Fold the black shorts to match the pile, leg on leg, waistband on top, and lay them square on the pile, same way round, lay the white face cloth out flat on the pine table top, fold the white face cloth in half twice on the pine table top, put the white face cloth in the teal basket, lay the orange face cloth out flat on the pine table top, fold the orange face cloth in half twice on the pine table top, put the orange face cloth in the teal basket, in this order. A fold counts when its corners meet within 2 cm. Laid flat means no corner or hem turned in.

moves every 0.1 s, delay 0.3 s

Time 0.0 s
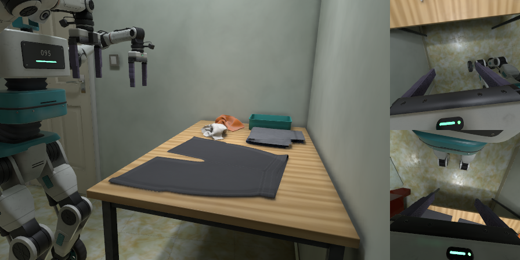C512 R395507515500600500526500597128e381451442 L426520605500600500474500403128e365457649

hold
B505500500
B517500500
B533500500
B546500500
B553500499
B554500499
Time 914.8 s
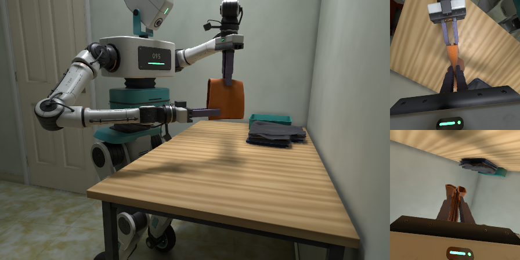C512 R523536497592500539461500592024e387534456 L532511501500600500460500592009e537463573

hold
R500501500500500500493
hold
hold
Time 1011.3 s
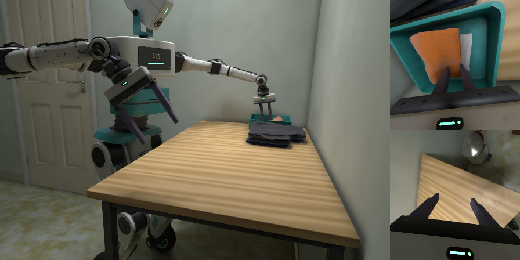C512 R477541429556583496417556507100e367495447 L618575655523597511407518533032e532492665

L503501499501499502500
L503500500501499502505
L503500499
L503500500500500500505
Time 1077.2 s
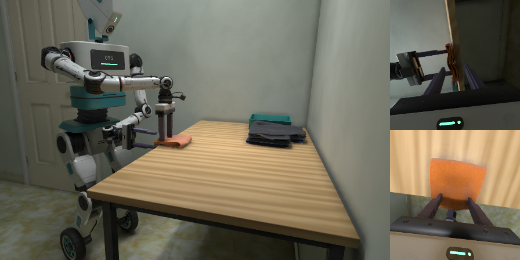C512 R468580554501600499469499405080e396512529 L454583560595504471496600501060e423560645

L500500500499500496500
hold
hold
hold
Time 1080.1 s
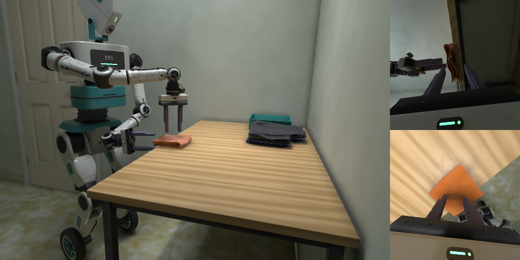C512 R477570554500600500406500465053e403506539 L453584560595493471507600498060e422559641

R504502500500516500500
R504502500500516500500
R503503501500516500500
R502503501500516500496
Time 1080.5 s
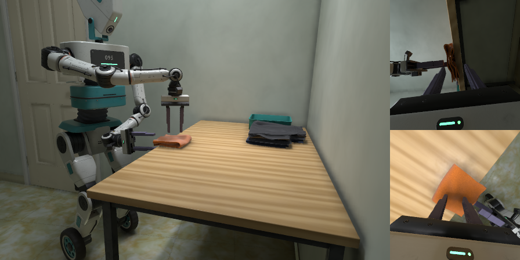C512 R478571554500600500401500489048e404506543 L453584560595493471507600498060e422559641

R501505500500514500500
R501508500499512500500
R501510500500508500500
R500511500500505499500
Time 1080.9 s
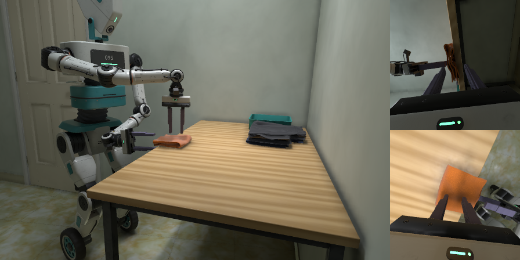C512 R480572555500600500401500514044e405505545 L453584560595493471507600498060e422559641

R500512499500503499500
R500512500500502500500
R500509501e501499502
R500506500500501500500e501498500
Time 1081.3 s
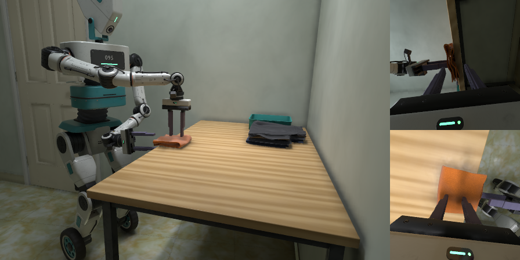C512 R480576555500600500404500527044e405507546 L453584560595493471507600498060e422559641

R500503499e500499499
hold
hold
hold
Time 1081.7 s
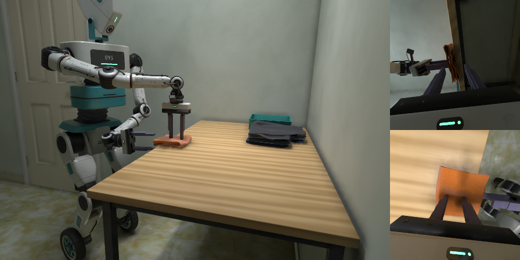C512 R480579555500600500404500529044e405507547 L453584560595493471507600498060e422559641

R499502499500501500500 L499501500500501500500
R498502500500503500500 L498501499500502500504
R497502500500504500500 L497501498500503500500
R496501500500504500500 L497500497500503500507
R496501500500505500500 L497501496500504499500
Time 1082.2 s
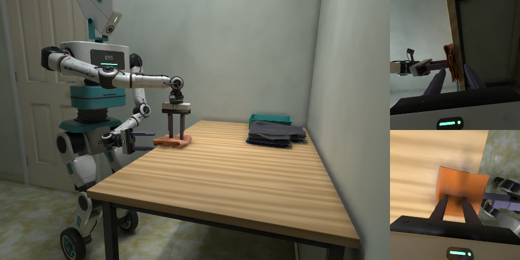C512 R480580555500600500405500530044e405507547 L453584560595493470507600498060e422560641

R496502500500505501500 L497501496500504499500
R495502501500505501500 L497501497500504500500
R495501501500505500500 L497500497499504500505
R495501501500505500500 L497500497499503499500
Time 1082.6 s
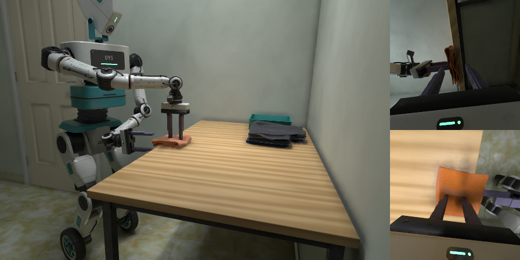C512 R479580555501600500407501536044e404509544 L452584559594492465507600498067e423560642

R495502501500505501500 L497501497500503499500
R496502501500504501500 L497501497500503500500
R497502501500503500500 L498500498500502500500
hold
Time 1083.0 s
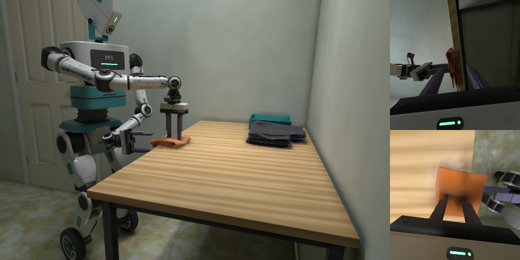C512 R477580555501600500410501543044e403511542 L450585558591491461508600496072e424560643

hold
hold
hold
hold
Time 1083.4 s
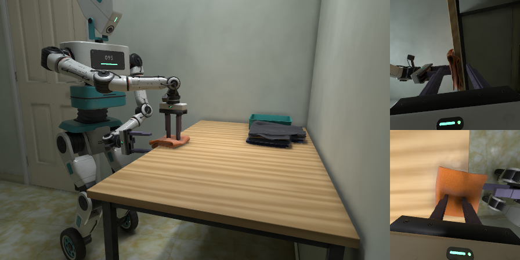C512 R476580555501600500412501547044e402512541 L449585557590491458508600496072e424560644

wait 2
L500502500497501502500
L499503500493501504497
L499505501490501505500
L498506500487502506500
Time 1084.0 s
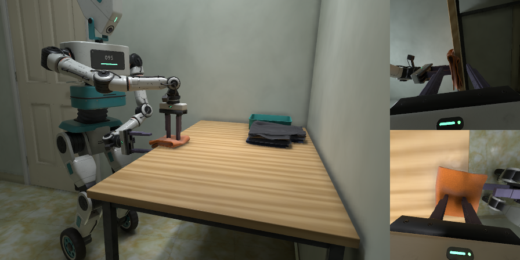C512 R476580555501600500412501547044e402512541 L449585557590491458508600496072e424560644

L499506500486502507500
L499505501486502507493
L499505501486502507500
L500506501486502508500
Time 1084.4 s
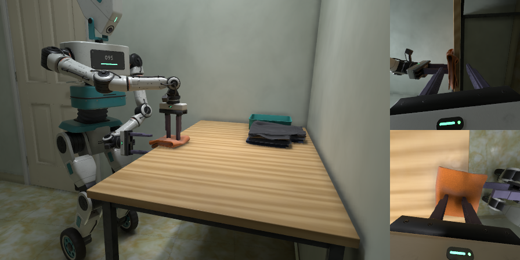C512 R476580555501600500412501547044e402512541 L449587557590492457500598482069e423560644

L500505500486502508500
L500505501486501507500
L500505501486501507500
L500504500486502508497
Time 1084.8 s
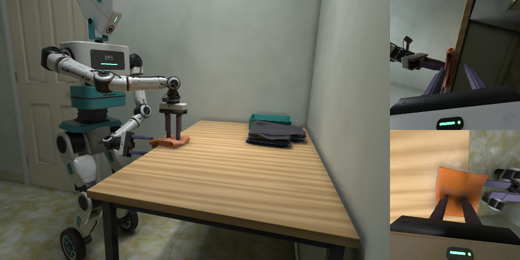C512 R476580555501600500412501547044e402512541 L449589557590493456489591461062e422561645

L500504500487502508500
L500505501487501507500
L501505501486501507497
L501504501486501508500
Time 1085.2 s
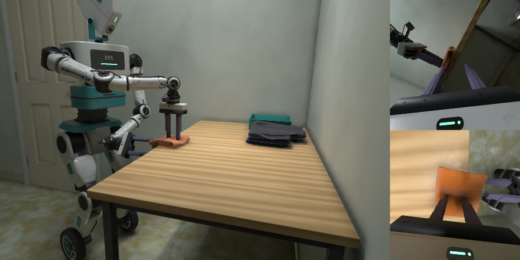C512 R476580555501600500412501547044e402512541 L449591558589494456477579443062e421561646

L501504501487501508500
L500504501486501508500
L501504501486501508500
L501503501487502507500
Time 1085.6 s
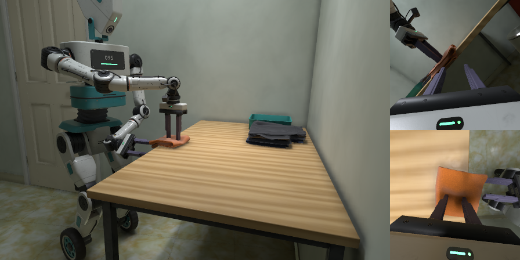C512 R476580555501600500412501547044e402512541 L449593558589495455468562429059e420562647

L501502501489501506500
L501502500492501504500
L500502500496501502500
L500501500499500501500
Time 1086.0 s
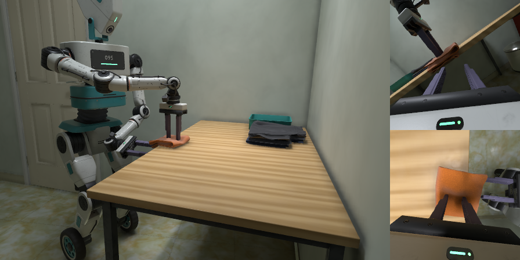C512 R476580555501600500412501547044e402512541 L449595559589496454460542419059e420562648

L500500500
hold
L500500500501500500503
L500499500504500498500
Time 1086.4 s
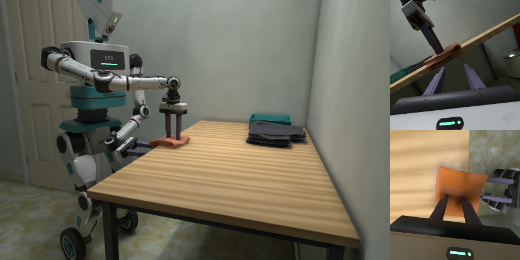C512 R476580555501600500412501547044e402512541 L449595559589496454458534416059e419562649

L499498500508500496505
L498496499512500494500e505499499
L497495499515500493504e506499498
L498494499516500492500
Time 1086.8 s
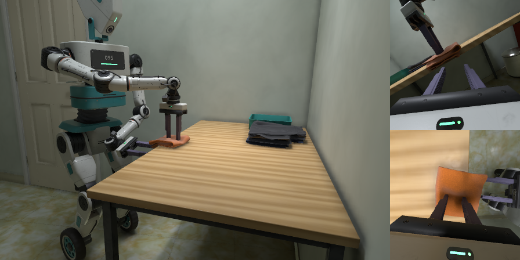C512 R476580555501600500412501547044e402512541 L449595559589497454458537417059e420562649

L498494498516500492503
L498494497516500492500
L498494497516500492503
L499494498516500492500
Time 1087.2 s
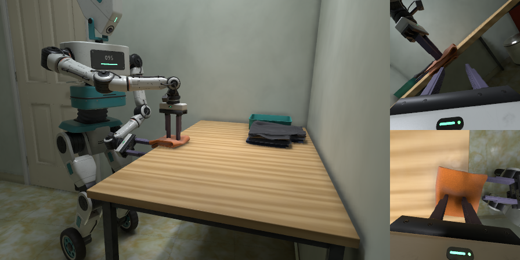C512 R476580555501600500412501547044e402512541 L448593558588497453463557427066e422562649

L499493497516500492500
L499493497516500492500
L499493497516500492504
L500493496516500492500
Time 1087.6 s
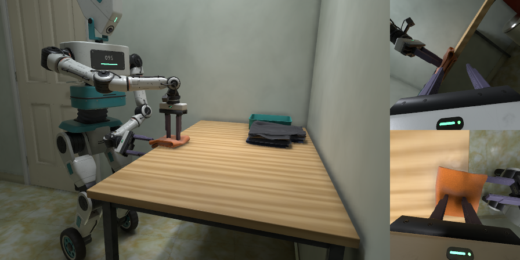C512 R476580555501600500412501547044e402512541 L447590557588498453472577443072e423561649

L500492495516499492500
L500492495517499492500
L500491495517500492503e507496494
R499502500 L501492495516500492500
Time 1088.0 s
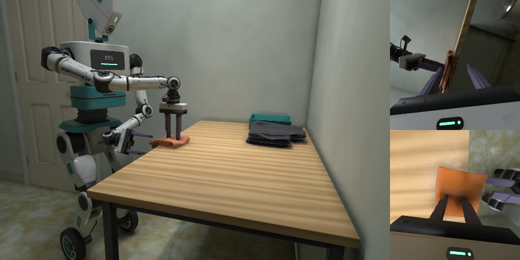C512 R476580555501600500412501547044e402512541 L447587556588499452482592465076e424561648

L503494494515500493500
L506497492511500495500
L510499490506500497500
L514500491
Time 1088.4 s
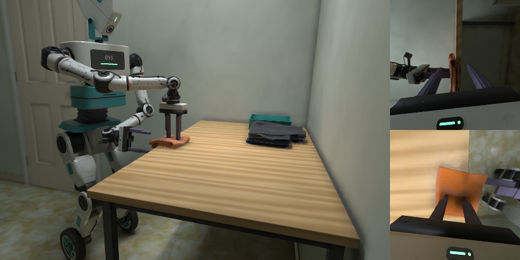C512 R476580555501600500412501547044e402512541 L447583554588500452494599489079e426560646

L516500492
L517500492
R499502499 L516500493
L513500495
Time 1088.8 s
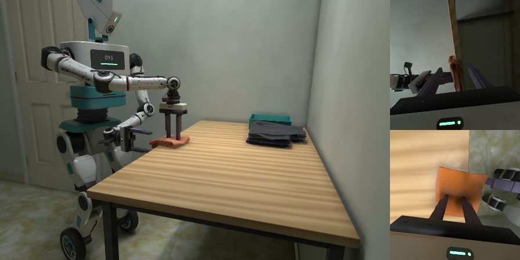C512 R476580555501600500412501547044e402512541 L451583550588500453500600500079e428558643

L509500496
L505500497
hold
L500501500
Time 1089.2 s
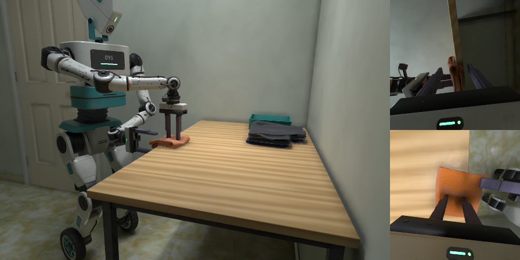C512 R476580555501600500412501547044e402512541 L458583547588500453500600500079e430557642

L500501500500500500489
hold
hold
hold
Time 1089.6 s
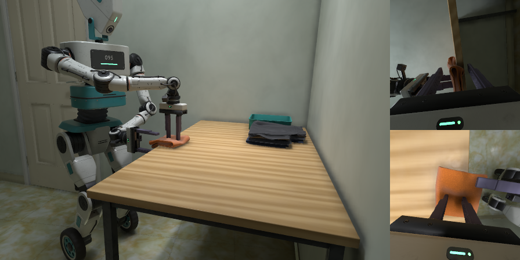C512 R476580555501600500412501547044e402512541 L459583546588500453500600500079e431557641

L500500500500500500488
L499500501
L499500501500500500488
L498500501
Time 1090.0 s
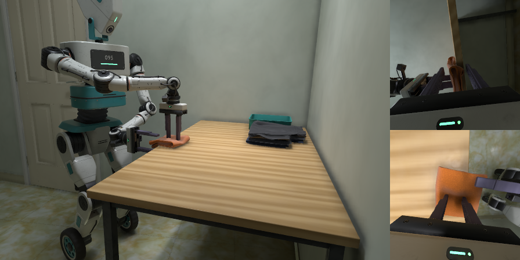C512 R476580555501600500412501547044e402512541 L459583546588500453500600500068e431557641

L498499501500500500490
L497499501
L497499502500500500490
L497499502
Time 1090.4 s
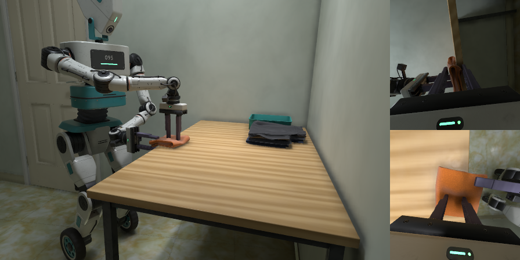C512 R476580555501600500412501547044e402512541 L459583546588500453500600500044e431557642

L497499501500500500494
hold
L499500501500500500497
L499500501
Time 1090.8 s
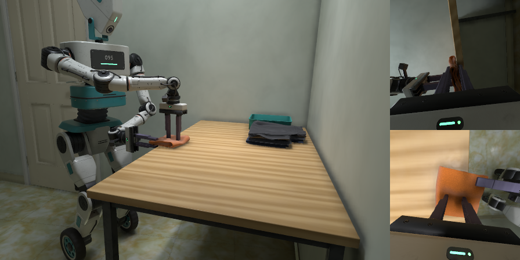C512 R476580555501600500412501547044e402512541 L457582547588500452500600500024e430557642

hold
L499500500
hold
hold
